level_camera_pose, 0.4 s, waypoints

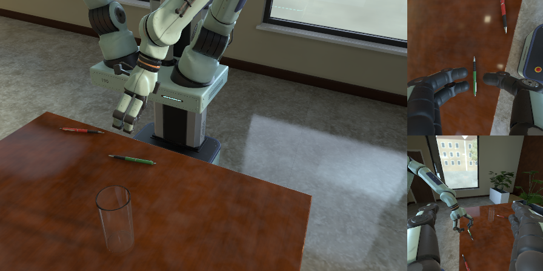R -451 193 801, 83 9 -55, -55 9 -83, 152, tips 0 -92 177, 15 90 178, -15 90 178. L -180 510 712, -32 92 -24, 13 29 95, 27, tips 0 26 158, 15 -23 160, -15 -23 160. Camera 604, 4 59 80, 100 -6 0
R387548450583509445445509417152t500500500i500500500m500500500 L455627428468592476513529595027t500500500i500500500m500500500

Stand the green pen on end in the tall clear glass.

L453631428471592474515532594023t500498499i500502500m500502500
